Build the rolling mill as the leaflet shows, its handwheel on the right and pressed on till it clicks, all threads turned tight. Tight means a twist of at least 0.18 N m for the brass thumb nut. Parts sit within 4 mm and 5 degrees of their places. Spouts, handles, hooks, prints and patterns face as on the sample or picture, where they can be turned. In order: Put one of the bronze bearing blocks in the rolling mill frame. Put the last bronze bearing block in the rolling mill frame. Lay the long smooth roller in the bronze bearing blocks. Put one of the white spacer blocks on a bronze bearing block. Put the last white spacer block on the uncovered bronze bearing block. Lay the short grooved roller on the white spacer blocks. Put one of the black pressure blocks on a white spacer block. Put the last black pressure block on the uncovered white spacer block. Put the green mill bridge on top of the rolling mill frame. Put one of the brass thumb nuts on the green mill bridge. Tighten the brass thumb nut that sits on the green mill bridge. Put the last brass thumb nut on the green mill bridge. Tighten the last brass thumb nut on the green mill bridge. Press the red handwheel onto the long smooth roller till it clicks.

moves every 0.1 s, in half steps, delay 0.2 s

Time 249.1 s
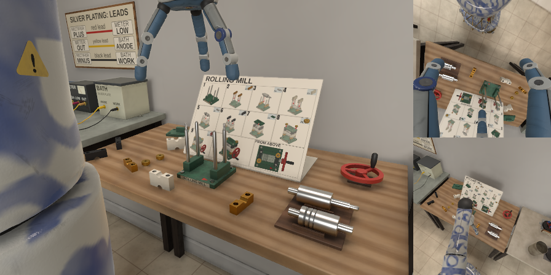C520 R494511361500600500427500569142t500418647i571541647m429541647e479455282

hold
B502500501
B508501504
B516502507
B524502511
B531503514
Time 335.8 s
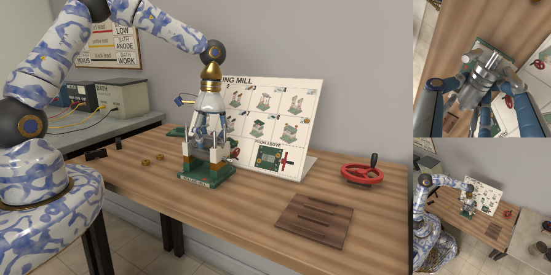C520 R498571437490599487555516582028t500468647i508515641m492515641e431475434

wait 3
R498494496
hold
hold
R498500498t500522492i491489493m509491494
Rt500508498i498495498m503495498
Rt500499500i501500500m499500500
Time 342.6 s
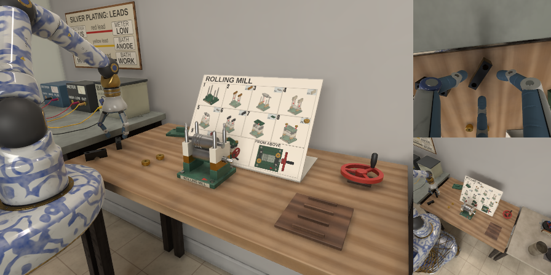C520 R409583502500600499594500533062t500461646i533519647m466519647e375477443

hold
hold
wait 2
R498514500t500505500i495497500m506497500
R498528500500498500500t500511500i490494500m510494500
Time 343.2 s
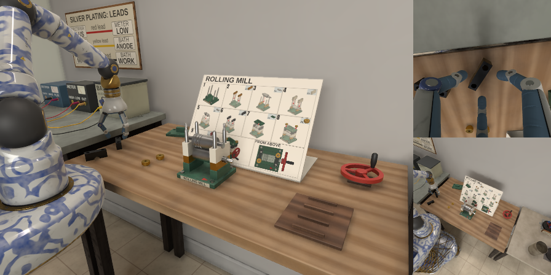C520 R409583502500600500594500533062t500461646i533519647m466519647e375477443

R498532500t500512500i490494500m511494500
R500528500t500512500i489494500m511494500
R500516498t500509500i492495500
Rt500504499i495497498m506497498
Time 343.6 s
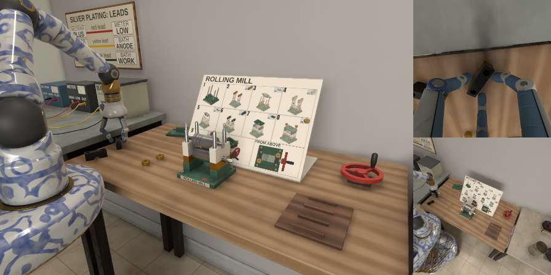C520 R409588502500600500594500534040t500472647i524514647m476514647e375479445

Rt500507497i490494495m510494495
R500500500t500511495i487492493m514491492
Ri490493495m511492494
Rt500512495i494493497m506493497
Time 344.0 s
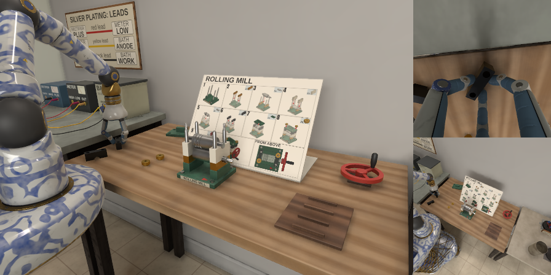C520 R409590502500600500594500534024t500478646i516511645m484511645e375479446

R500496500i498493499m502493499
R502482498500502500500t500510496i494494497m506493497
R508466494500506502500
R530448477500516502500
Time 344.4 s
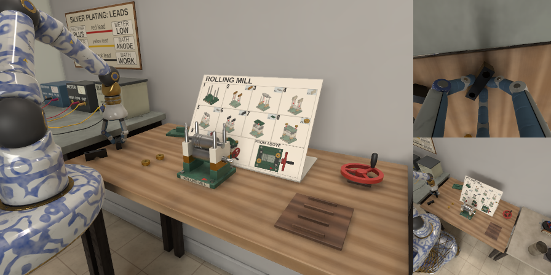C520 R409589502500600500594500534020t500478646i512510644m488510644e375479446

R555438457500524500500e515464464
R571442443500526500500e521464464
R579450436500528500500e529468465
R585456434498528500500e533472467
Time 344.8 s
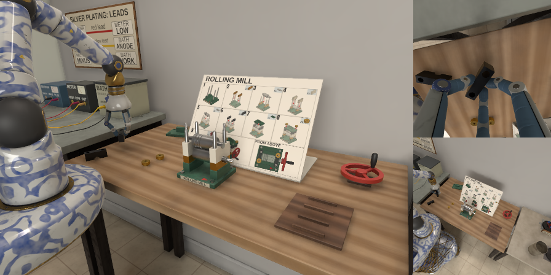C520 R417579496500600500598500522018t500478646i510510643m490510644e378474440

R587456432498528500500e533476471
R585456432498528500500e531478473
R585456432500528500500e532482477
R585456434498526500500e532486479
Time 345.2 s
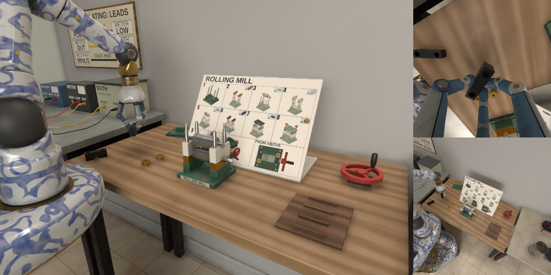C520 R435569482499600500600501501018t500477646i510510643m490510644e384467433

R587458434498526500500e534490483
R585458434498526500500e534492489
R585456432498528500500e532494493
R585456432498528500500e534498499
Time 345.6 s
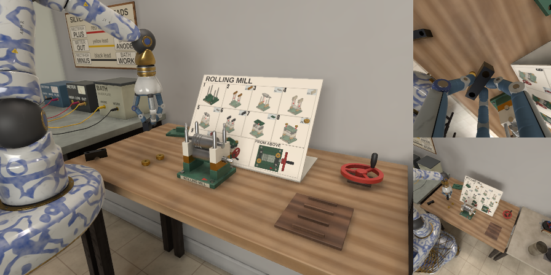C520 R453560468498600500598502482018t500477646i510510643m490509644e391464428

R585458434498526500500e536502503
R585458434498526500500e540506507
R583458436498526500500e542510511
R577462440500526500500e544512513
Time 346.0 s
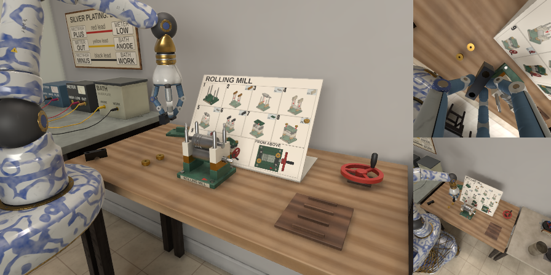C520 R471551454497600500593502463018t500477646i510510643m490509644e399463427

R567470449500522500500
R543490465498516498500
R524504482498512498500
R508506494
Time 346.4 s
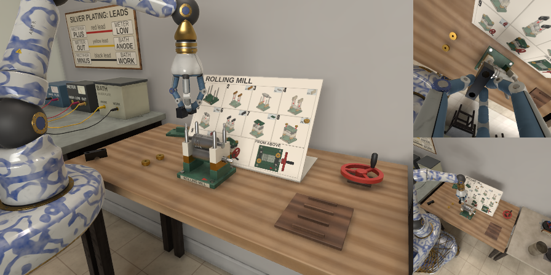C520 R486544442497600500585503447018t500478646i510510643m490510644e409465430

R502502498
hold
hold
hold
hold
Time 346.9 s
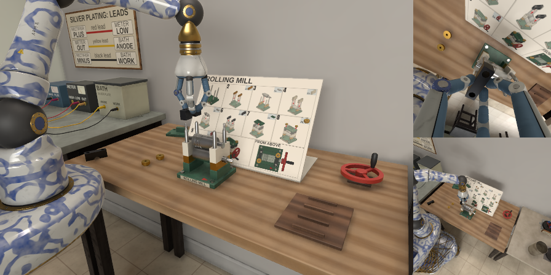C520 R488546441498600499583502444018t500477646i510510643m490510644e411466431

hold
R500506500502500504500
R500512502504502506500
R502520502504502506500
R500526500
R500530498
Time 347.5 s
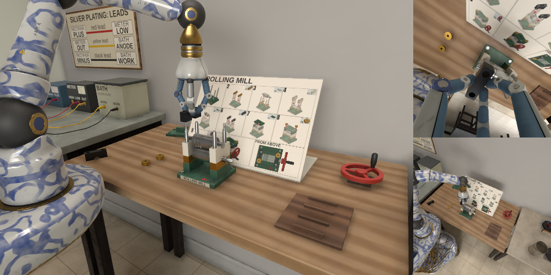C520 R488547441495600501582505443018t500477646i510510643m490510644e412467431

R500532500
R500540500
R500548500
R498542500
